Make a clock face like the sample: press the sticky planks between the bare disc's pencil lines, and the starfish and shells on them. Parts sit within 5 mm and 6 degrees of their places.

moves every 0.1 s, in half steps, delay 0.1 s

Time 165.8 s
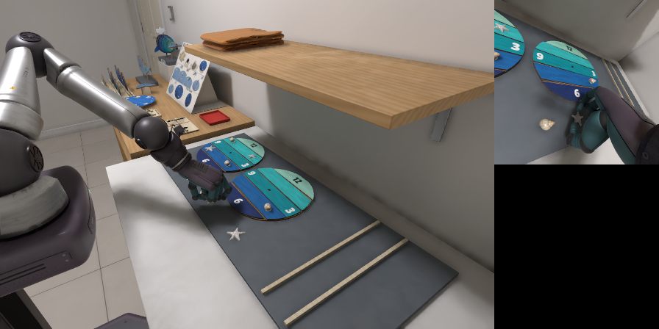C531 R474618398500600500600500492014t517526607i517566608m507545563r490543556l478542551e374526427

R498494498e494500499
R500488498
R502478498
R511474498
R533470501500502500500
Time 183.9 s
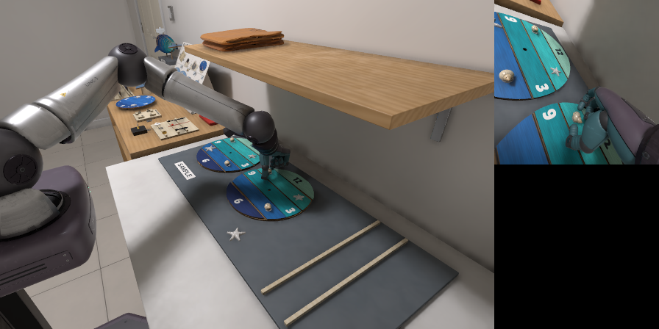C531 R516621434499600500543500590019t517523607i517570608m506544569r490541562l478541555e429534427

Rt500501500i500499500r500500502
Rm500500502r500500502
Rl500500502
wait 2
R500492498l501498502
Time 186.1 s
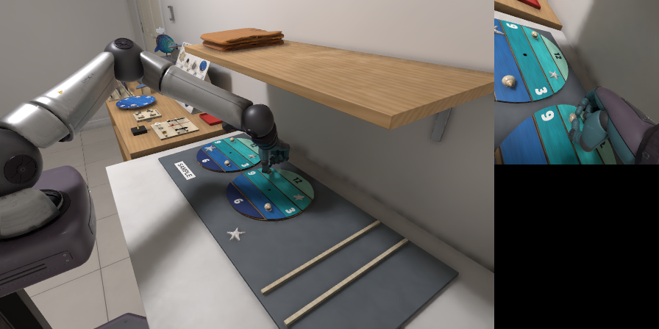C531 R515616433499600500543500590001t517534607i518557608m506543575r490540566l479539560e428531427

Rt500503500
Rt500500499i500497499m500500499r500500499l500500499
R498500498t501503497i501494497m500500497r500500497l500500498
R498504498t500501499i500498499m499500500r500500499l500500499
R498510498t501505498i501497498m500500499r500500499l500500499
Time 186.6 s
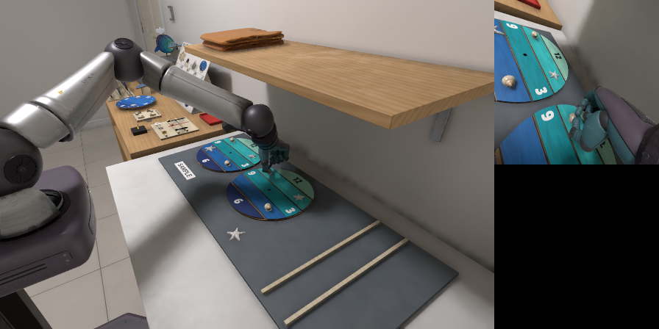C531 R515616433499600500543500590000t517537606i519554607m506543573r490540565l479539559e428531427

R500514498t500500502i499503502m500500502r500500502l500500501
R500516498
R498516498i499504502
R498518498t499498502
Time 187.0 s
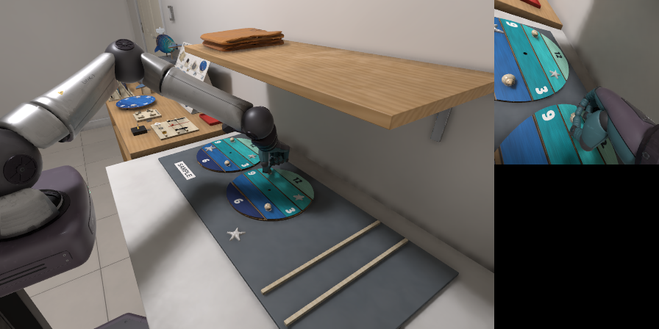C531 R515618434500600500543500590000t518540605i519554606m506543574r490540566l478539559e429532427

R498518498t499497503i499504503
Ri499504504
Rt500498502i500501502r500500499
Rt500502500i500498500m500500497r500500497l501500498
Rt500505499i500495499
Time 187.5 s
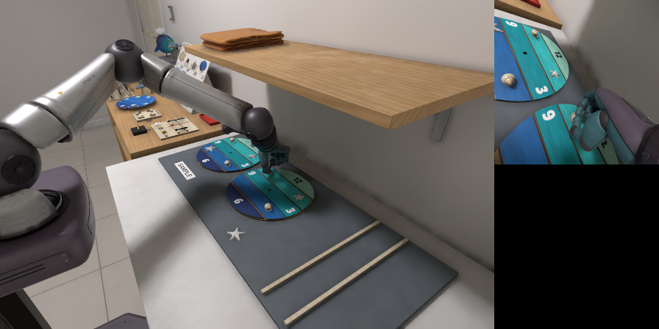C531 R515618434500600501543499590000t518540604i519554605m506543574r490540566l478539559e429532427

Rt501505499i501495499m500500497r500500497l501501497
R497510495m500500497r500500497
R497504495m500500497l500500498e497508503
R495492495498502500500i500497500m500500497r500500497l500500498
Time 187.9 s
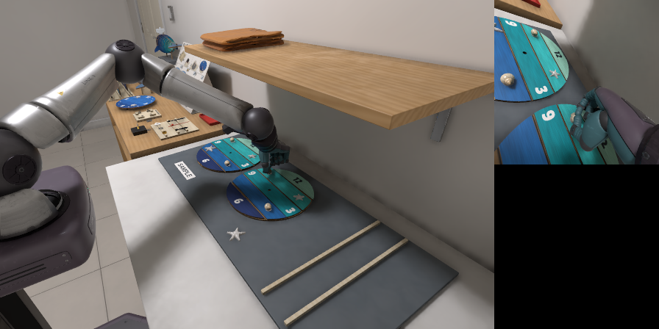C531 R515618434500600501543500590000t518541603i520553604m506543570r490540562l479540556e429532427

R491478492m500500497l500500498
R476466477500510500500t500501500i500499500
R454458456500520500500t499492503i498510502m500500502r500500502l500500502
R424464427500534500500t497481504i497518502m500498504r500500504e423454506
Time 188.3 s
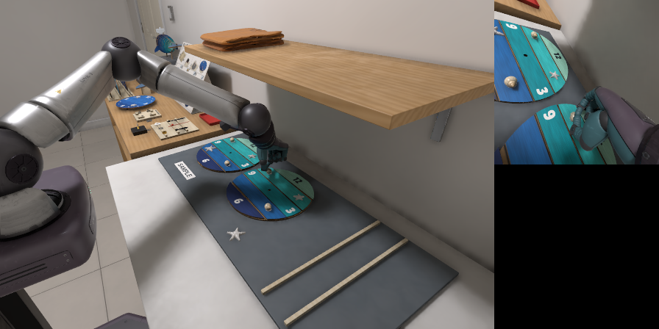C531 R513615432500600500546500589000t518541604i520553606m506543567r491540560l479540554e426531428

R392476400500546500500t498477502i497522501m500500506r500499504l500499505e398454507
R372488379500556500500t498484500i498516500m500501505r500500502e385458504
R366494369500564500500t500492499r500500502l500500502e380460497
R372498371500566502500l500500501e387468492
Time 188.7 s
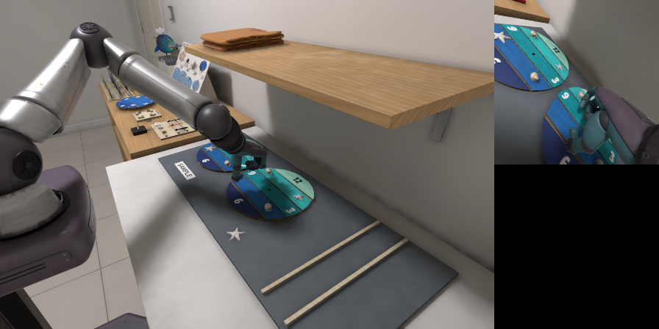C531 R495611415500600500569500573027t515518607i516576607m506543573r491540564l479539559e411523429

R385498376500568502500r499500502e394474488
R402500385498568502500e405478484
R420500393498568502500e416476482
R440500406498568500500e433476478
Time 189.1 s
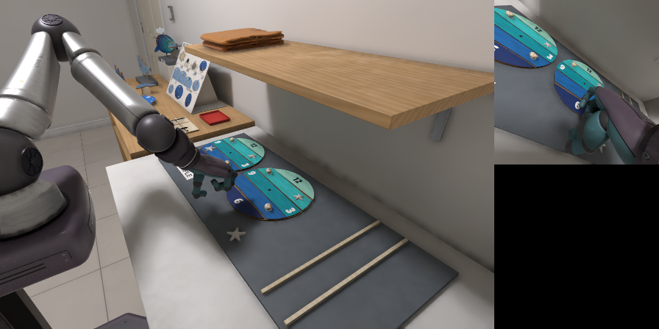C531 R476610395500600500592500540030t516516607i516578607m506544574r490540566l478539560e393518427

R461500416500568500500e452472476
R480500428500568500500e473462474
R499500438500566502500e500448469
R519500449498566502500e533428460
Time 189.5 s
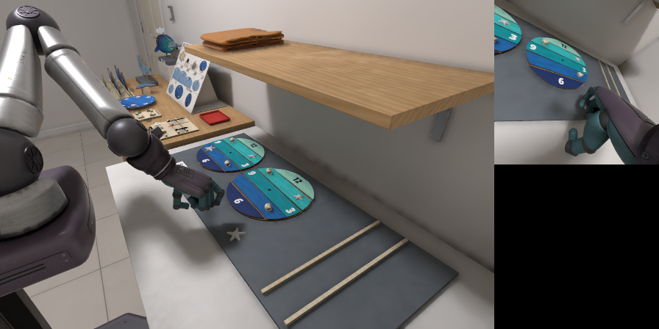C531 R469611381500600501600500501030t516516607i516578607m506544574r490540566l478539560e384513423

R536502456498568502500e574400440
R548506467498564500500e620374407
R558506478498558498500e653368377
R561506484498552498500e653398377
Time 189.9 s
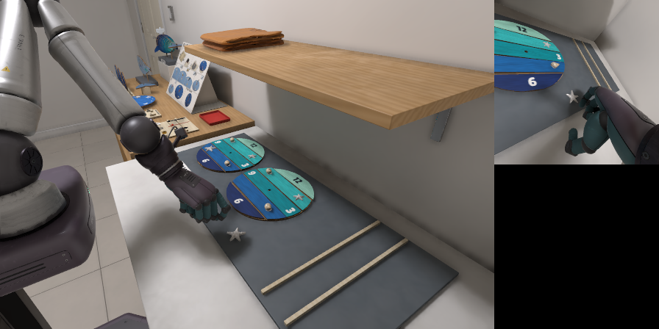C531 R475612374499600500593501463030t516516607i516578607m506544574r490540566l478539560e394498414

R560506488498548498500e629442405
R553512489498544500500e600480441
R537514491500534500500e569500474
R524512493500522500500e542508493
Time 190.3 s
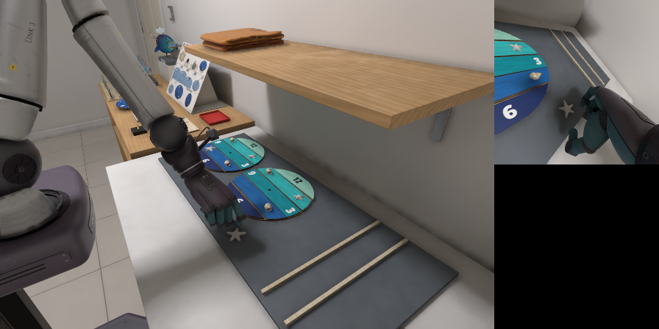C531 R485613372500600500579500438030t516516607i516578607m506544574r490540566l478539560e417485397

hold
R503504497
hold
hold
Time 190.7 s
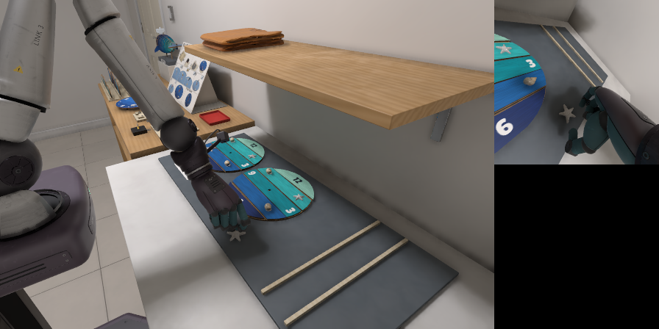C531 R487615372500600500574500433030t516516607i516578607m506544574r490540566l478539560e422486396

hold
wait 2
R504508493
R508518490502498500500
R513528486
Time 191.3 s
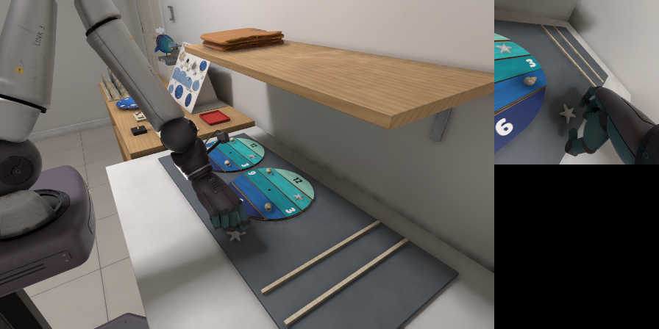C531 R487615371500600500574500433030t516516607i516578607m506544574r490540566l478539560e423486397

R513534486
R508530490
R504524493
R501518496500498498500
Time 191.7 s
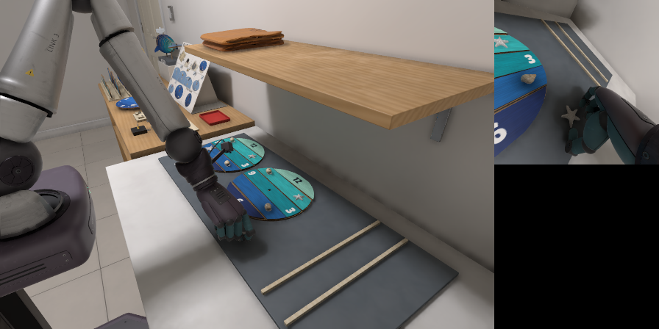C531 R489621370499600500575501434030t516516607i516578607m506544574r490540566l478539560e426492403

R498518498
R498514498
R498512498
hold
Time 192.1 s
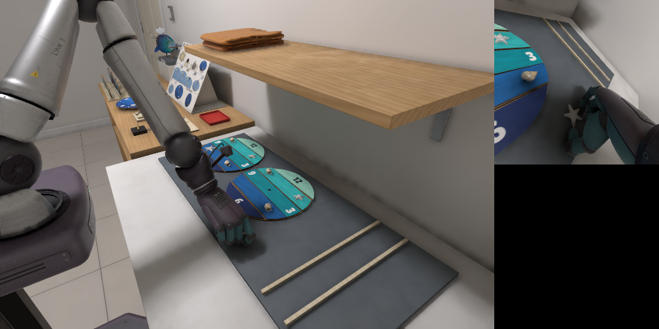C531 R489623370500600500575500434029t516517607i516578607m506544574r490540566l478539560e426497407

Ri500500501
Rt500499501
hold
Rt500498501
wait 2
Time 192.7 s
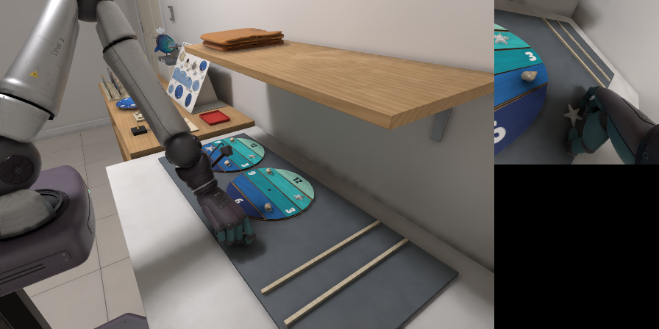C531 R489623370500600501575501434029t516517607i516578607m506544574r490540566l478539560e426496407

R498508498
R498504498t500505500i500495501
hold
hold
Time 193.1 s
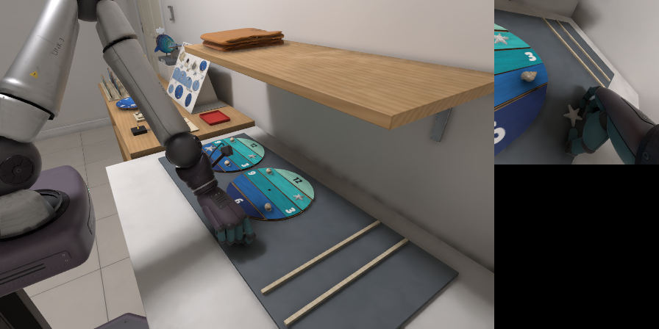C531 R490623370500600501575501434029t516516607i516577607m506544574r490540566l478539560e426496407

Rt501504500i501495501
hold
Rt500499500i500500501
Rt500503498i500495498m500500499r500501499l501500499
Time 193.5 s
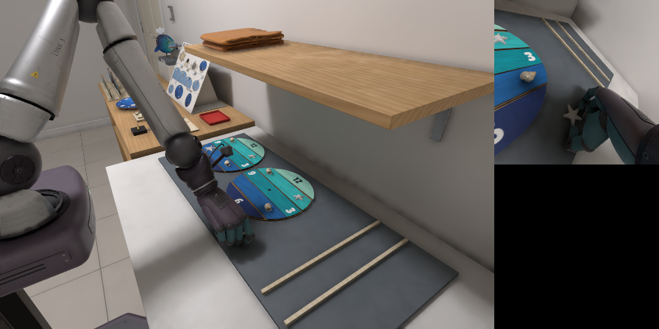C531 R490623369500600500575500434023t516521607i517573608m506544574r490540566l478539560e425497408

Rt500509497i501490496m500500497r500500497l501500497
Rt501513496i502486495
R498500502m500500497r500500497l501500497
R498496502t501514496i502485495m500500497r500500497l501501497
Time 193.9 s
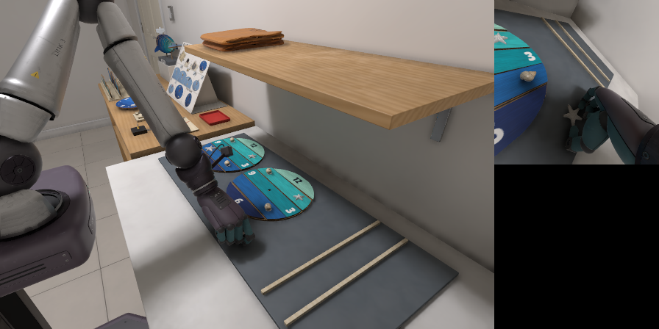C531 R490623369500600500575500434023t516521606i517573607m506544572r490540564l479539557e425497408

R498494502m500500497
R498492500m500500497r500500497l500500498
Rt501508498i501493499m500500497r500501497l500500498
Rt500493504i499501506m500500506r500500506l500499505
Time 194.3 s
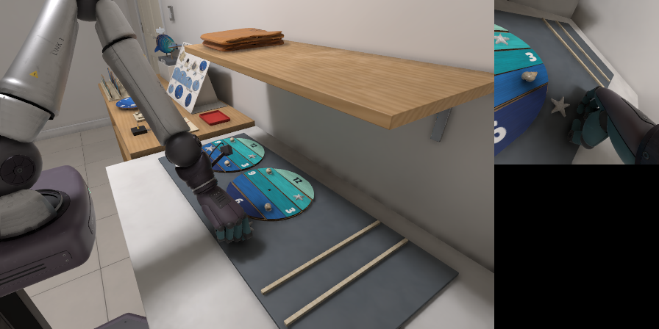C531 R489622370500600500575500434003t517534603i519559602m507544568r490540560l479540554e425496407

R500498498t500493504i499501505r500500507
Rt500496503i500499503
Rt500502501i500496501
Rt500504500i500495500
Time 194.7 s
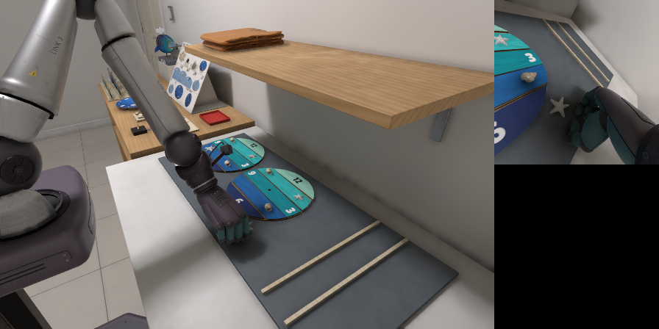C531 R490622370500600500575500434007t517530606i518558608m507543573r490540566l479539559e425495406

R498498498t499494500i498513500
R498490498t497484501i497520500
R498478498t498485501i498518500
R498464498500498500500i499511499
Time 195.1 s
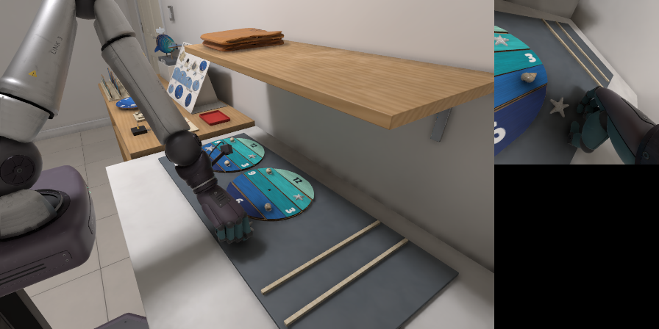C531 R490621370500600500575500434016t516525607i517567608m507544574r490540566l479539559e425495406

R498456498500492500500
R498454502500476500500
R497462503500460500500
R494480507500448500500
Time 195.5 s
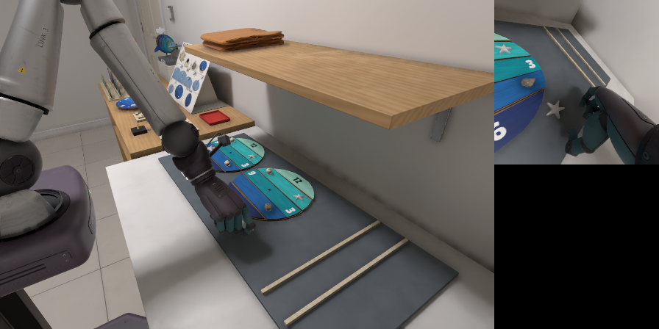C531 R489615370500600500579500438030t515516608i516578607m507544574r490540566l479539559e422488399

R492494509500440502500e422604629
R494502511500436500500e437634636
R496506511500434498500e467630608
R498510508501444496500e495604573
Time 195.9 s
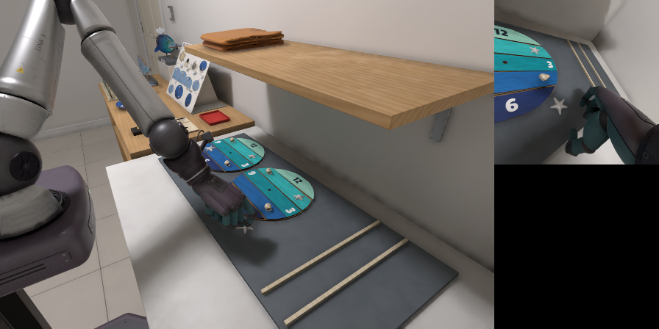C531 R488613371499600500594501467030t515516608i516578607m507544574r490540566l479539559e411500415

R499510506500460498500e508570540
R500508502502478498500
hold
hold
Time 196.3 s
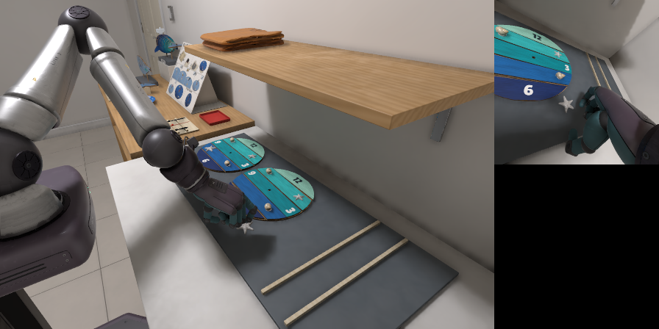C531 R488615373500600499600500494030t515516608i516578607m507544574r490540566l479539559e410515425

hold
hold
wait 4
R508504502500504500500i500499500
R518510504500506502500t501500499
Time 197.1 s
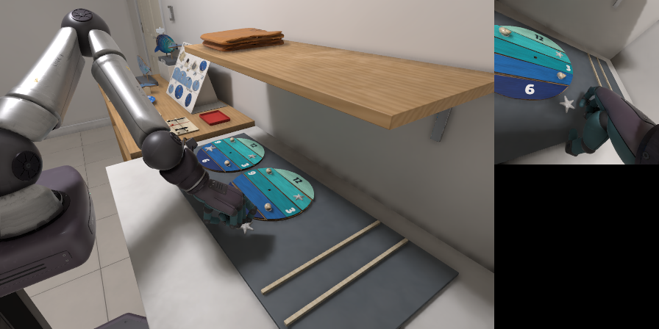C531 R488615373500600500600500495030t515516608i516578607m507544574r490540566l479539559e411515425

R529516506500512502500
R537520508500514500500
R535522509500514500500i500501500e522514503
R529524506500512500500
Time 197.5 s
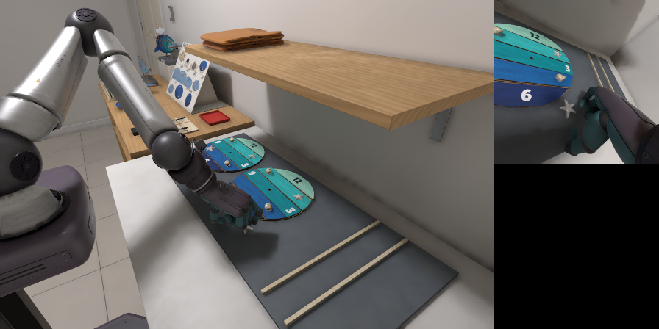C531 R492617374499600500599501489029t516516607i516577607m507544574r490540566l479539559e414515425

R518522504
R508520500
R502518498
R500516498
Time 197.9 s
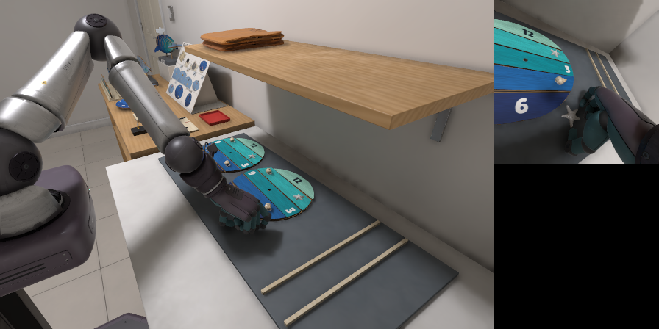C531 R496621375499600500599501484030t516516607i516578607m507544574r490540566l479539559e417519426

R498514498
R498512498
hold
hold
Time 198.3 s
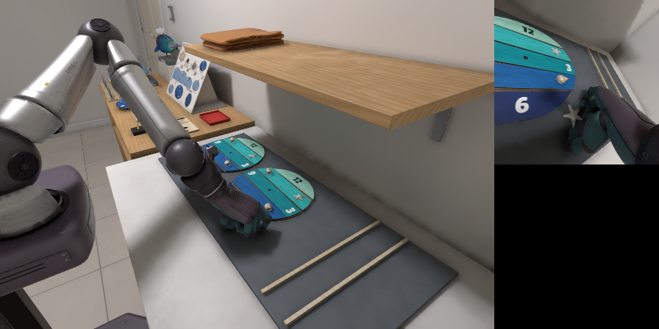C531 R496623375500600500599500484030t516517607i516578607m507544574r490540566l479539559e418521426

hold
R500510498t499498500i500499501
R500508498t500505500i500495501
hold
R498508498i500495501
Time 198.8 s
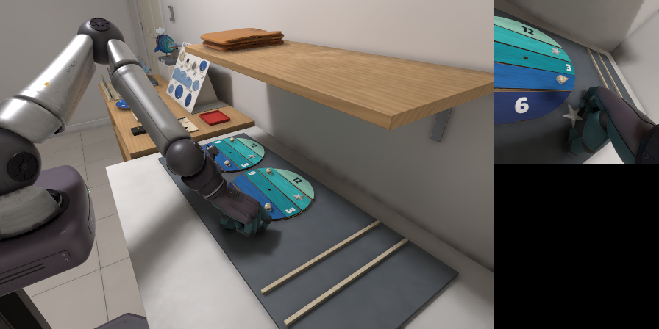C531 R497623375499600500599501484028t516518607i516576607m507544574r490540566l479539559e418520426

Rt501504500i501496501
Ri501496501
Ri501496501
Rt500499500i500498500
Rt500505498i501493498m500500498r500501498l500501498
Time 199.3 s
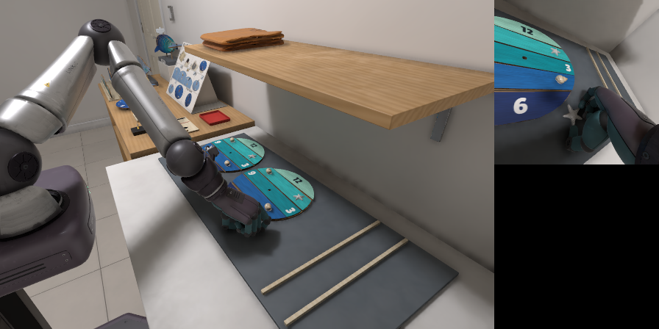C531 R497623375500600500599500484023t517521606i517573607m507544574r490540566l479539559e418521426

Rt500511497i501488496m500500497r500500497l501500497
Rt501513497i502487496m500500497r500500497l501500497
Rt501514497i502486496m500500497r500500497l501500497
R496504499m500500497r500500497
R496500499m500500497r500500497l500500498
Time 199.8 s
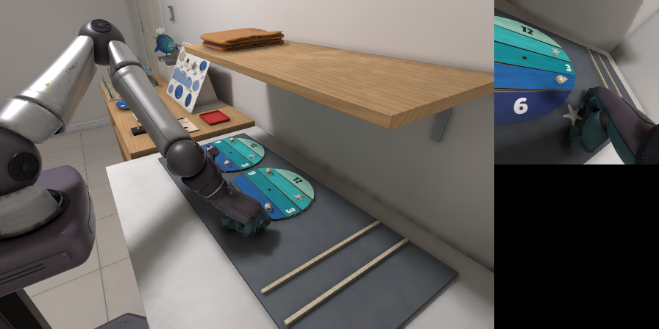C531 R497623375500600500599500484023t516521606i517573607m507544570r490540562l479539556e418521426

R496498499m500500497r500500497l500500498
R496496499
Ri502485495m500500497r500501497l500501498
Rt501511496i502487496m500500497
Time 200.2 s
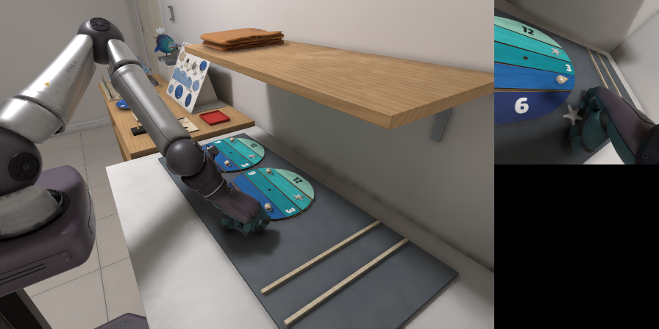C531 R496623375499600500599501484022t516521607i517573607m507544566r490540559l479539553e418520426

R500496498t501507497i502491497
R500494498t501506498i501493498m500501498r499501499l500501499
R500492498
R498490498r500501499l500501499
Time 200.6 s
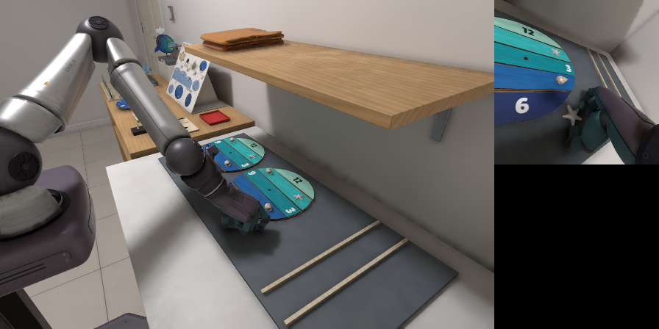C531 R496622375499600500599500484023t517521607i517572608m507545563r490541557l478541552e417519426

R498488498t500506498i501494498r500502499
R498484498e493486494
R500478498
R500476498
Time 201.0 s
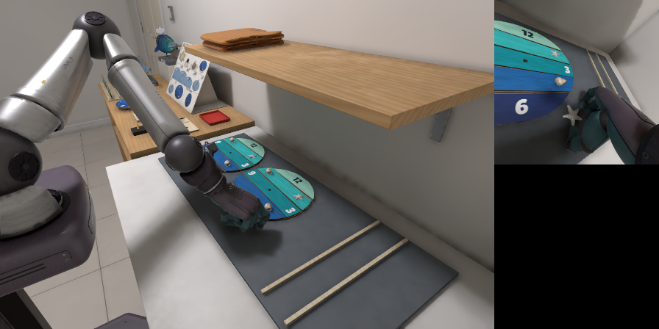C531 R496620375499600500599501484023t516521607i517572608m507545563r490543556l478542551e417517425

hold
R499492496
hold
R498498498
hold
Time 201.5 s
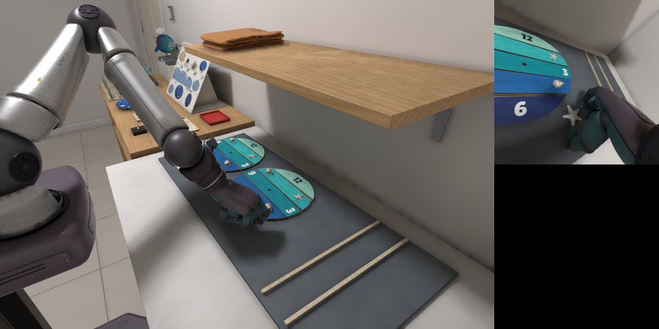C531 R496617375499600500599501484023t516521607i517572608m507545563r490543556l478542551e416514423

hold
R500496498
R500490498500500498500
R498484498
R494480499
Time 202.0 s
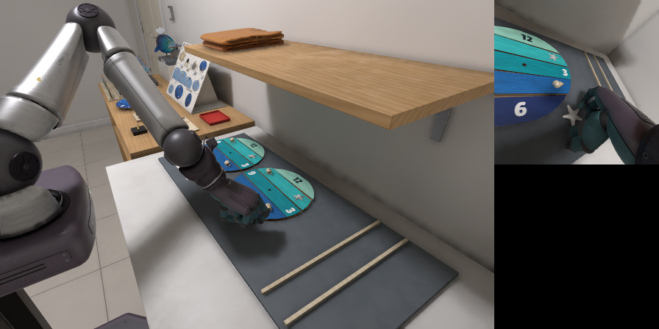C531 R496617375500600500599500484023t516521607i517572608m507545563r490543556l478542551e416513423

R485478501500502500500
R476478505500506500500
R465478513500510500500e454456478
R453482521500512500500e445448470
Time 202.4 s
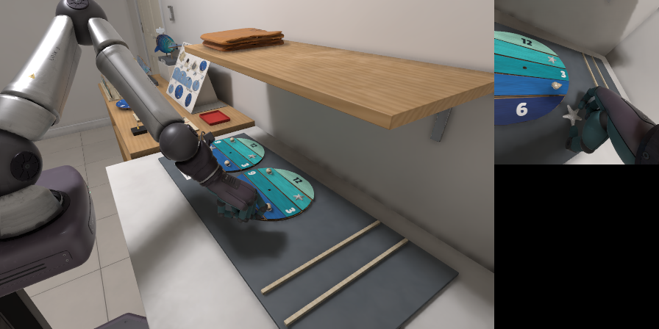C531 R494613376500600500598500483023t516521607i517572608m507545563r490543556l478542551e413508420

R443488529500516500500
R437494536502520500500
R443498545500526500500
R455498556500528500500
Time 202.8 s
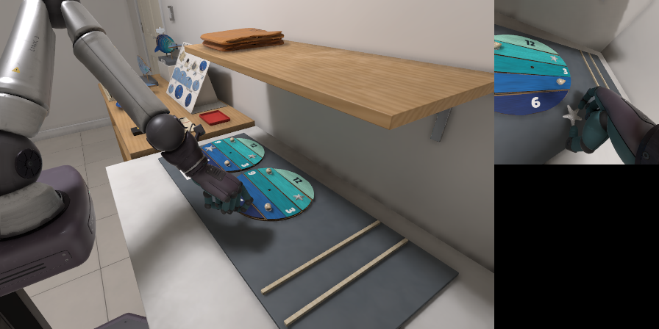C531 R486611380500600500596500474023t516521607i517572608m507545563r490543556l478542551e403497414

R479496569500530500500t500507498i501493497
R496496579500532500500t500508498i501492497
R514502589500534500500t501510497i502490496
R527508596500536502500t501511497i502489496
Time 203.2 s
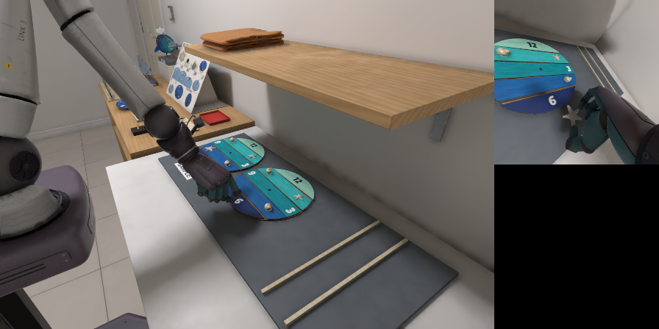C531 R481611392501600500590499457023t516521607i517572608m507545563r490543556l478542551e410483397

R539512598500536502500t501513496i502487495
R546514593502534502500t501514495i502486494
R548516584502530500500
R542514570502524500500t502516495i503485494
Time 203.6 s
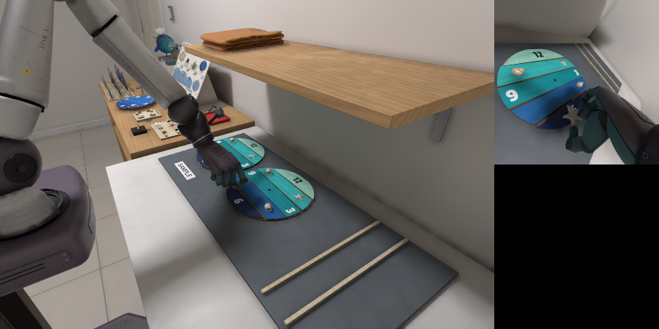C531 R487612409500600500579499439023t516521607i517572608m507545563r490543556l478542551e418488401

R530512549502516500500
R520508529500510500500
R510506512
R503502503t501511496i501489496
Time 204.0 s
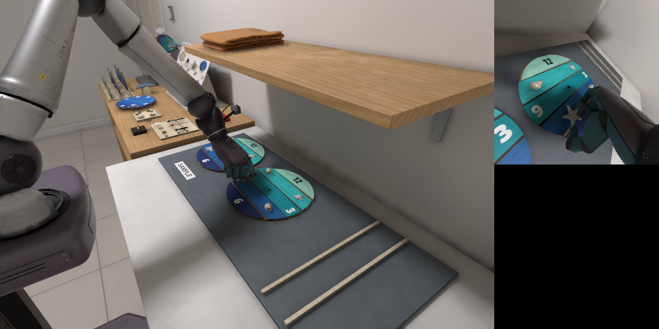C531 R493615419500600500572500430023t516521607i517572608m507545563r490543556l478542551e423494406

Rt501507498i500493498
hold
hold
hold
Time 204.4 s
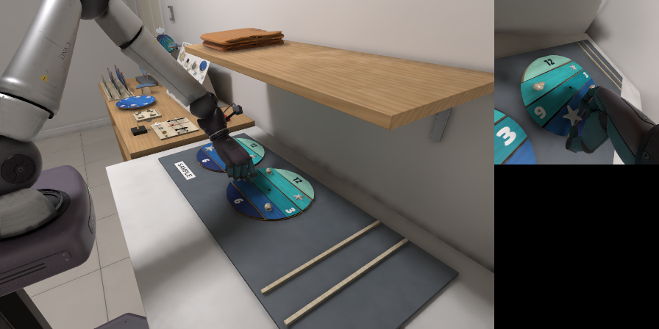C531 R493615419500600500571500430023t516521607i517572608m507545563r490543556l478542551e424495407

hold
R501504496500502500500
R501510496500504500500
R501518496500506500500
R501522496
R501522496502504500500
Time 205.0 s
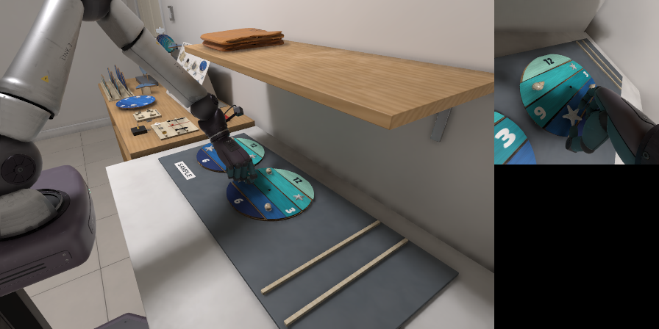C531 R493617419500600500570500428023t516521607i517572608m507545563r490543556l478542551e424496408

R501518496
R500512498
R498508498500500500500t501506498i501494498
Rt500502499i500498499
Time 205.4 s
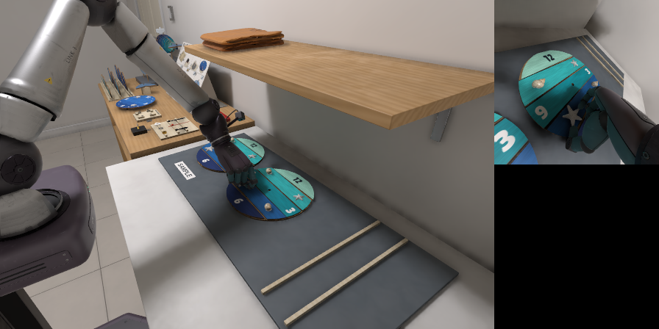C531 R494620419500600500569500427023t516521607i517572608m507545563r490543556l478542551e426499410

Rt500499500i500501500
Rt499497500i499503500
Rt498496500i499504500
hold
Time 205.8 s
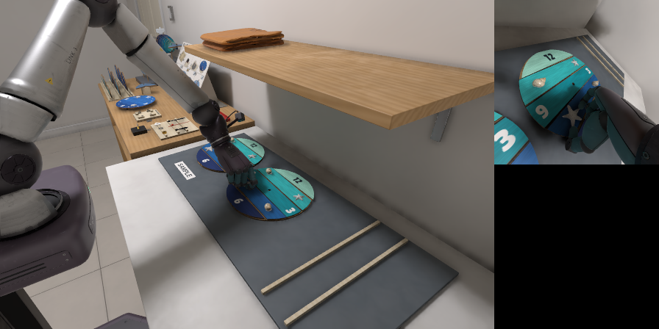C531 R494621419500600500569500427026t516519607i516573607m507545563r490543556l478542551e426499410

R500498498t499498501i500503501
Rt501498501
hold
Rt500499500i499502500
Rt500499500
R498498498
Rt501501501i500498500m500499511r500497510l501498509
